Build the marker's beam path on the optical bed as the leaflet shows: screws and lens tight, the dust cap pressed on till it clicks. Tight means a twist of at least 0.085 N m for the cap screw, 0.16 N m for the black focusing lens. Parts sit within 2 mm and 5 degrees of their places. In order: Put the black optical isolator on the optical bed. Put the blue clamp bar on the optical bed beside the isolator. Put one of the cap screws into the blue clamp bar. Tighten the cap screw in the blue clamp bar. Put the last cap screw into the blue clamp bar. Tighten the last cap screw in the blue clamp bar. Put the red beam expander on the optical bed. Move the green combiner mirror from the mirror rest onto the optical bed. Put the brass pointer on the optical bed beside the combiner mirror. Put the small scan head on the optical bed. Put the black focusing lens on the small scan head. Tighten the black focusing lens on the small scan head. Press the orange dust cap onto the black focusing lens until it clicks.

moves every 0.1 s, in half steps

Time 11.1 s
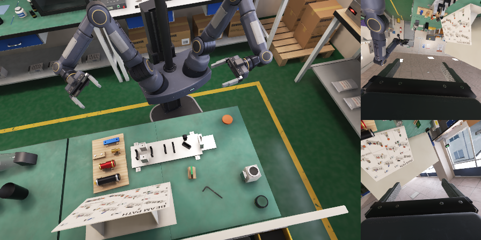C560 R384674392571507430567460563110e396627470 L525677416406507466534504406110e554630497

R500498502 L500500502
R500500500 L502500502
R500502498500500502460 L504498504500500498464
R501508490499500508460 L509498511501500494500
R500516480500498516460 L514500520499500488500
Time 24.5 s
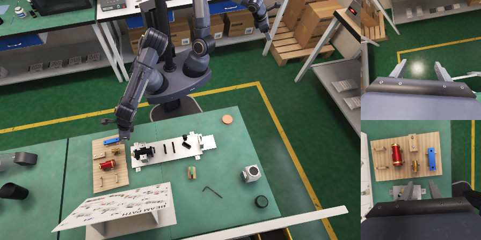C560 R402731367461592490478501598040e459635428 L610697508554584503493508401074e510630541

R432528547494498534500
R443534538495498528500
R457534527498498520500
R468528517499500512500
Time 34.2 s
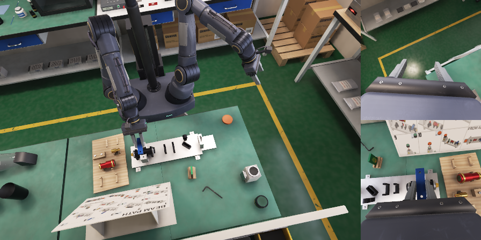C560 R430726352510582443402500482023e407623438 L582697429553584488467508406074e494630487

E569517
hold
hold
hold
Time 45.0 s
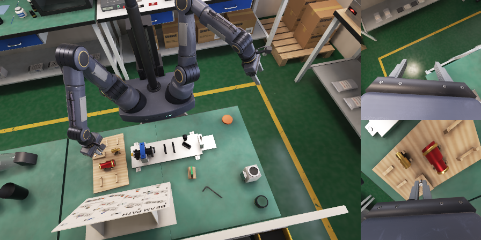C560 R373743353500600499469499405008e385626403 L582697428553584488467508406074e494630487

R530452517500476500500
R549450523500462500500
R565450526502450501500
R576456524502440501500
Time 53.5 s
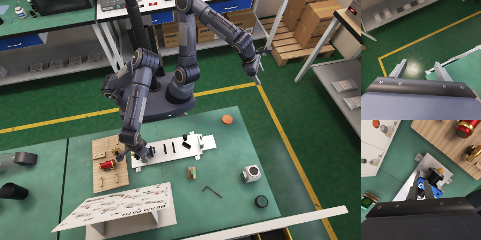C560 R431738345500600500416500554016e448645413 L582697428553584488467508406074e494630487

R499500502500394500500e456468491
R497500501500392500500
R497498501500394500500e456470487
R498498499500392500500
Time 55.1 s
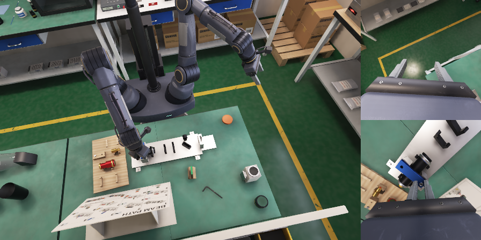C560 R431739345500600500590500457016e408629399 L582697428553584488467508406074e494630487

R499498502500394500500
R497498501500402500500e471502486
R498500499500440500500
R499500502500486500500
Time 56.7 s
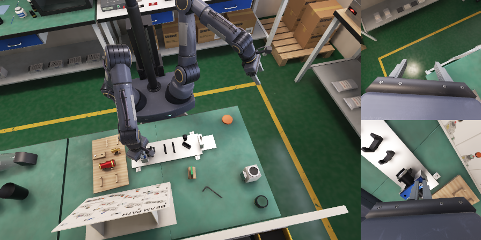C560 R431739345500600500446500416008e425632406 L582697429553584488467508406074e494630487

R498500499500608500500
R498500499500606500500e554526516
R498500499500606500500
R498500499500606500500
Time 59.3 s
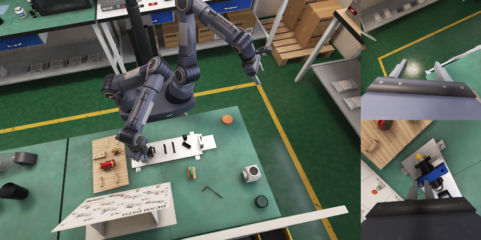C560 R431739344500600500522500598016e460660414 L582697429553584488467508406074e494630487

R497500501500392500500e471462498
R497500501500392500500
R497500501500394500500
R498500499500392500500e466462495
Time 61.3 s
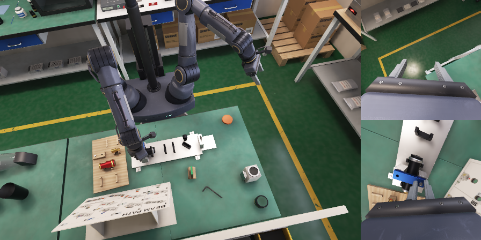C560 R431739344499600500566501425016e413629401 L582697428553584488467508406074e494630487

R499500502500392500500
R499498502501394498484e463498485
R497498501501394498500
R497498501500400500500
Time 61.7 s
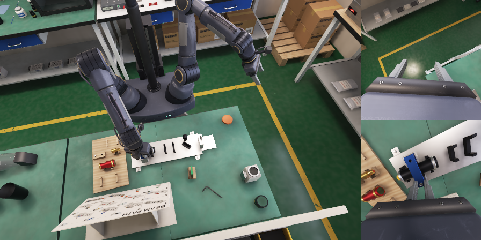C560 R431739344500600500600500495010e404629397 L582697428553584488467508406074e494630487

R497500501500440500500
R497500501500486500500
R497500501500542500500e518498508
R497500501500586500500
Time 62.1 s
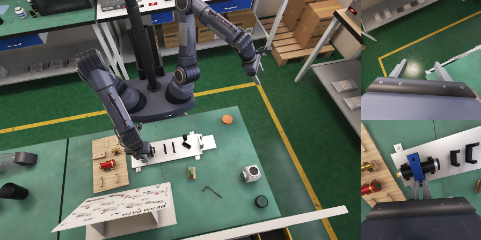C560 R431739344500600500600500490009e403629397 L582697428553584488467508406074e494630487

R497500501500606500500
R497500501500606500500e538500517
R497500501498606499500
R497500501500606500500
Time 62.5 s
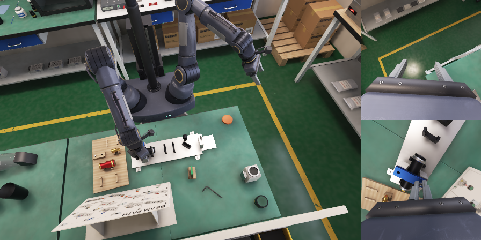C560 R431739344500600500562500421008e411629400 L582697429553584488467508406074e494630487

R497500501500608500500e547506518
R497500501500608500500
R497500501499606502500
R498500499499606502500e552514520
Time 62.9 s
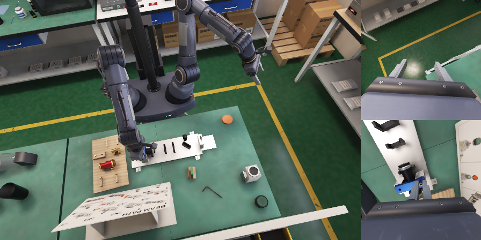C560 R431739345500600500483500401008e420630404 L582697428553584488467508406074e494630487

R498500499500606500500
R498500499500604500500e553520518
R498500499500608500500
R498500499500608500500
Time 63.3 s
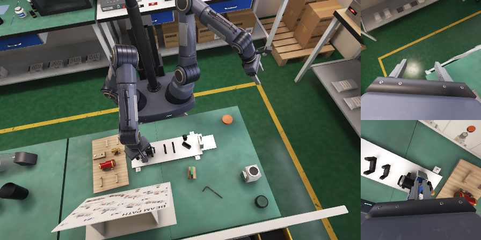C560 R431739345500600500417500444008e431635408 L582697429553584488467508406074e494630487

R498500499500608500500e556528517
R498500499499606502500
R498500499499608502500
R498500499500610500500e550536513
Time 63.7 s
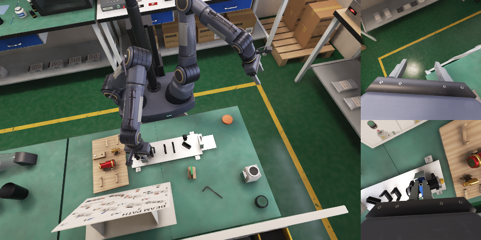C560 R431739345500600500402500522008e442641411 L582697429553584488467508406074e494630487

R498500499498608499500
R498500499499606502500
R496500499500608500500e544542507
R496500499498606499500
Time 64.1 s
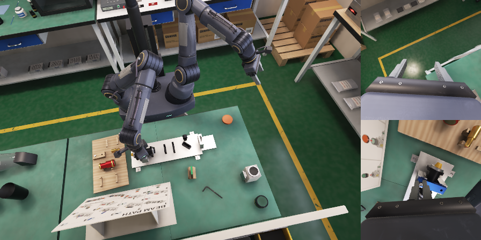C560 R431739345500600500448500586008e452649413 L582697429553584488467508406074e494630487

R496500499499608502500
R496500499500608500500e537544504
R496500501500608500500
R496500501500608500510
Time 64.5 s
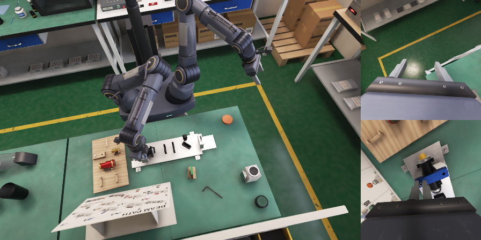C560 R431739345500600500526500596008e459658414 L582697428553584488467508406074e494630487

R497500501499608502507e529542502
R497500501499602502500
R497500501500564500500
hold
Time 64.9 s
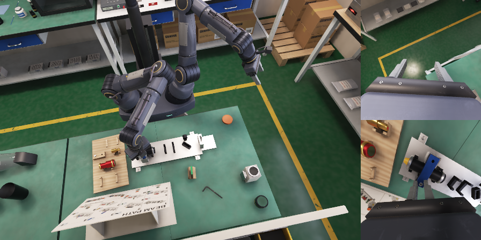C560 R431739344500600500576500565015e464665414 L582697429553584488467508406074e494630487

hold
R497500501
R497500501500500500500
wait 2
R497500501500454500500e495490502
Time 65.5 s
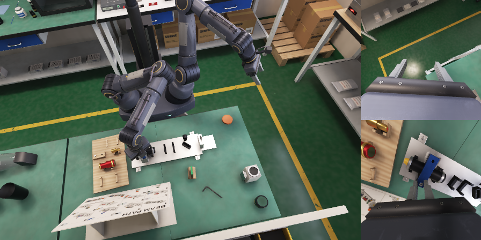C560 R431739344500600500573500568015e464665414 L582697429553584488467508406074e494630487

R497500501500410500500
R497500501500394500500e477464500
R497500501500392500500
R499500502500392500500e473462499
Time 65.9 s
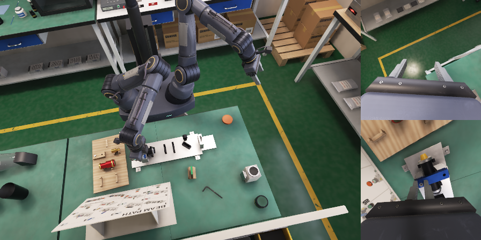C560 R431739344500600500501500600015e459658414 L582697429553584488467508406074e494630487

R497500501500390500500
R497500501500394500500e467460497
R497500501500394500500
R497500501500394500500e462462493
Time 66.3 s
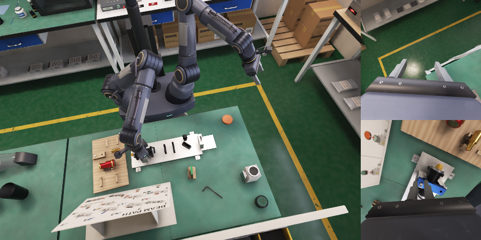C560 R431739345500600500428500569015e451649413 L582697429553584488467508406074e494630487

R497500501500394500500
R497500501500392500500e458466492
R497500501500394500500
R498500499500392500500
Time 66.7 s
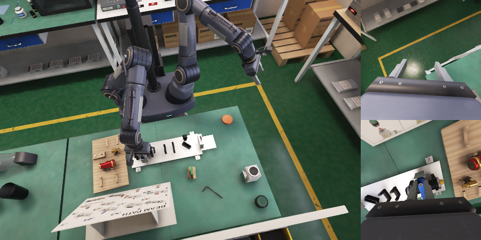C560 R431739345500600500400500496015e442641411 L582697429553584488467508406074e494630487

R498500499500390500500e452470486
R497500501500392500500
R497500501500394500500
R497500501500392500500e452478486
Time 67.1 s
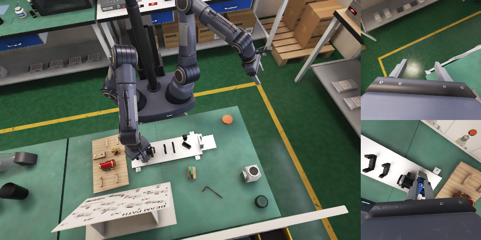C560 R431739344500600500435500424015e430634408 L582697429553584488467508406074e494630487

R497498501500392500500
R500498500500396500500
R498500499500396500500e457486483
R497500501500394500500
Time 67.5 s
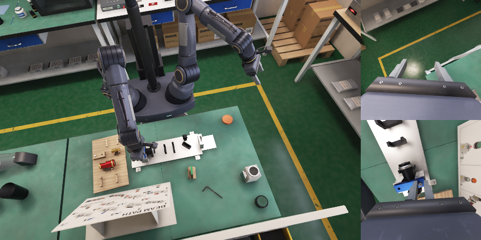C560 R431739344500600500499500400015e420631404 L582697428553584488467508406074e494630487

R497498501500392500500
R497498501500394500500e458494486
R499498502500392500500
R499500502500394500500
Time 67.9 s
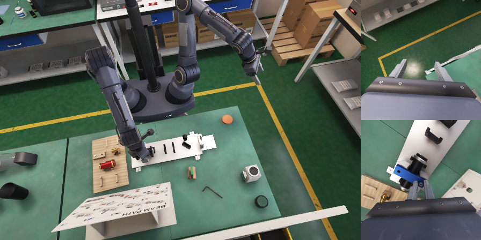C560 R431739345499600500573501431015e411629400 L582697428553584488467508406074e494630487

R497498501501392498484e462498483
R497498501501394498500
R499498502500400500500
R499500502498438499500
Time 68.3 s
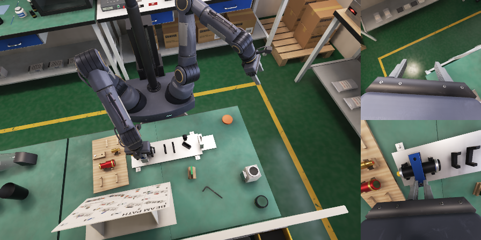C560 R431739344500600500600500510009e403629396 L582697428553584488467508406074e494630487

R497500501498488499500
R497500501500542500500
R497500501500586500500e533500514
R497500501500606500500
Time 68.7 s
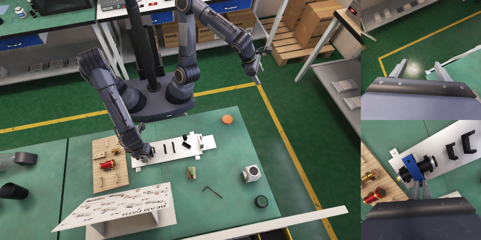C560 R431739344500600500596500471009e405629398 L582697428553584488467508406074e494630487

R497500501500610500500
R497500501500608500500e545502517
R497500501500606500500
R497500501500606500500
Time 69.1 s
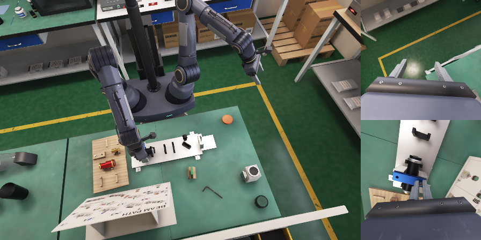C560 R431739345500600500544500410009e413629401 L582697429553584488467508406074e494630487

R497500501500608500500e549510519
R497500501500606500500
R497500501499606502500
R498500499500606500500e553518518
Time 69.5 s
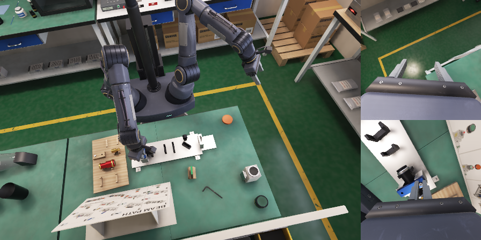C560 R431739345500600500465500406009e423631405 L582697428553584488467508406074e494630487

R498500499500606500500
R498500499500608500500
R498500499500608500500e554524514
R498500499500606500500
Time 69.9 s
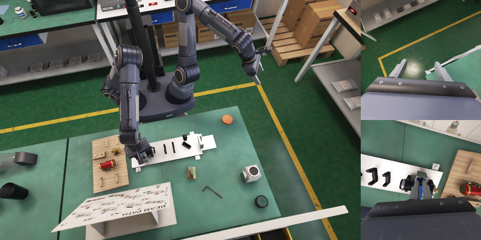C560 R431739345500600500407500462009e435636409 L582697429553584488467508406074e494630487

R498500499500604500500
R498500499500606500500e552536514
R498500499500606500500
R498500499499608502500
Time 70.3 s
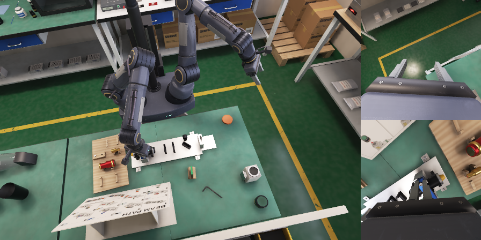C560 R431739345500600500405500532009e445643412 L582697429553584488467508406074e494630487

R498500499499606502500e545540509
R498500499500606500500
R498500499500606500500e540544505
R498500499500608500500
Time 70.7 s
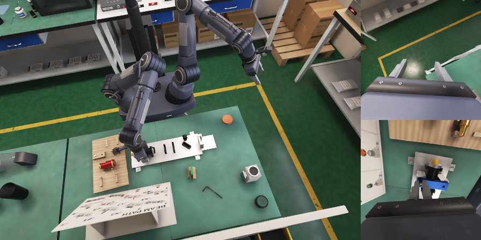C560 R431739345500600500466500594009e454652413 L582697429553584488467508406074e494630487

R498500499498606499500e535542503
R497500501497608501500
R497500501499608502510e529544502
R497500501500608500507
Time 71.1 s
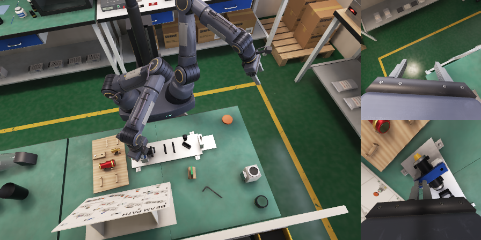C560 R431739345500600500546500589009e461661414 L582697429553584488467508406074e494630487

R497500501500598500500e522538497
R497500501500562500500
R497502501500522500500
R496500501
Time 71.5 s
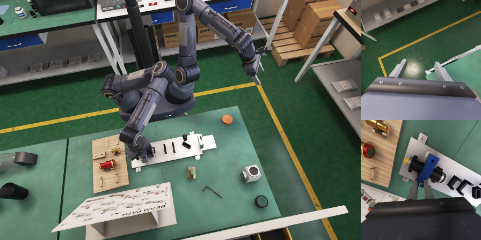C560 R432739344500600500576500565015e464666414 L582697429553584488467508406074e494630487

hold
hold
hold
R497500501500454500500
R497500501500410500500e482468502
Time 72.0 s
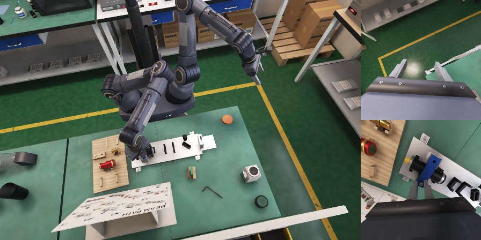C560 R431739344500600500566500575016e463664414 L582697429553584488467508406074e494630487

R499500502500394500500
R497500501500394500500e477464500
R497500501500394500500
R497500503500392500500
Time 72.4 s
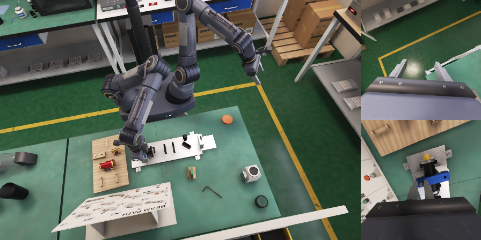C560 R431739344500600500490500600015e458656414 L582697429553584488467508406074e494630487

R497500503500394500500e467462497
R497500501500394500500
R497500501500392500500e465464492
R496500501500392500500
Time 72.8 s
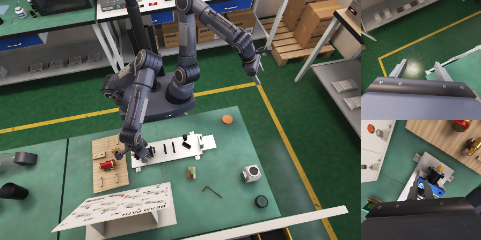C560 R431739345500600500422500562015e450647413 L582697429553584488467508406074e494630487

R498500499500392500500
R498500499500394500500e457468490
R498500499500394500500
R500500500500394500500
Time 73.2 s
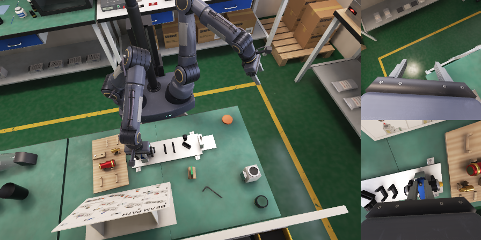C560 R431739344500600500401500486015e440639410 L582697429553584488467508406074e494630487

R497500501500392500500e451472488
R497500501500394500500
R497500501500392500500
R497500501500394500500e453480484
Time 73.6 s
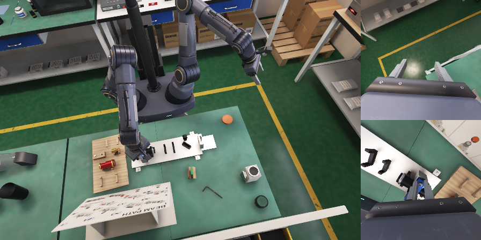C560 R431739344500600500443500418015e428633407 L582697429553584488467508406074e494630487

R497500503500394500500
R499500502500396500500
R499500502500392500500e455490483
R499500502500392500500
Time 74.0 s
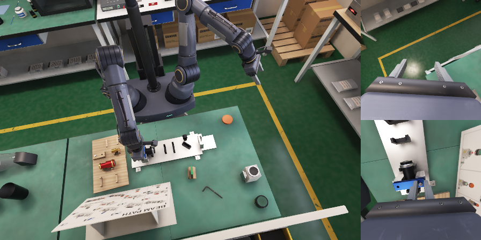C560 R431739344500600500520500402015e418630403 L582697429553584488467508406074e494630487

R497500501500394500500e460494482
R497500501500392500500
R497502501500394500500
R497500501500394500484e465500484
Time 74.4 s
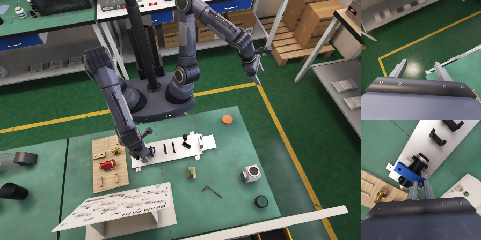C560 R431739344500600500585500447016e408629399 L582697429553584488467508406074e494630487

R499500502500392500500
R499500502500400500500
R497500501500440500500
R497500501500478500500
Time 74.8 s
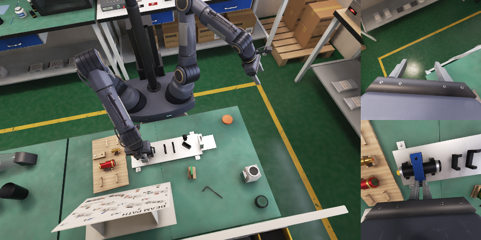C560 R431739344500600500599500512008e402629396 L582697428553584488467508406074e494630487

hold
hold
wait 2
R497500501500546500500e518500508
R497500501500590500500
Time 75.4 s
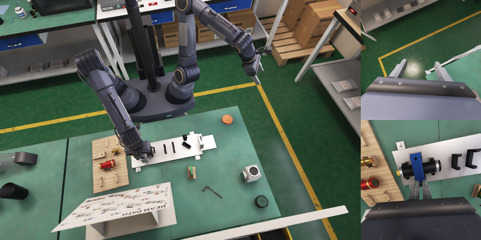C560 R431739344500600500600500500008e403629397 L582697428553584488467508406074e494630487

R497500501500606500500e539500516
R497500501500610500500
R497500501500606500500
R497500501500608500500e547504518
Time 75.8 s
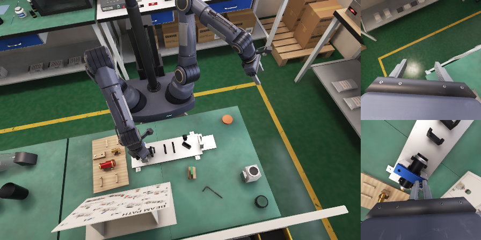C560 R431739344500600500568500427008e411629400 L582697428553584488467508406074e494630487

R497500501500606500500
R497500501500606500500
R497500501499606502500e549512519
R497500501499606502500
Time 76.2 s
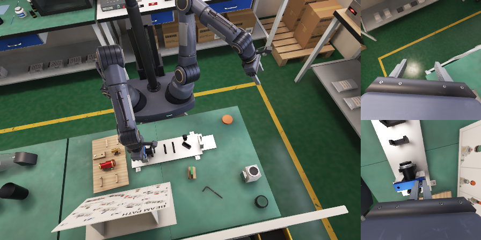C560 R431739345500600500505500400008e421631404 L582697429553584488467508406074e494630487

R498500499500608500500e555518519
R498500499500608500500
R498500499500606500500
R498500499500608500500e556528517
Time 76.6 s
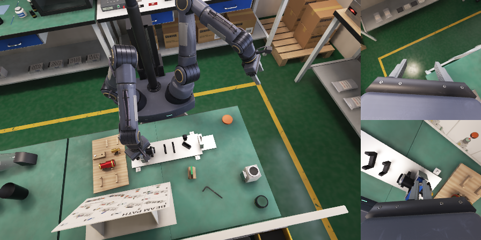C560 R431739345500600500424500435008e432635408 L582697429553584488467508406074e494630487

R498500499500608500500
R498500499499602502500
R498500499499578502500
R498500499500548500500e525518507
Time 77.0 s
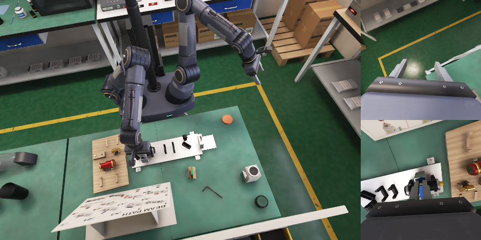C560 R431739345500600500400500502008e442640411 L582697429553584488467508406074e494630487

R498500499498538499500
R498500499498536499500
R498500499500534500500
R498500499500540500500
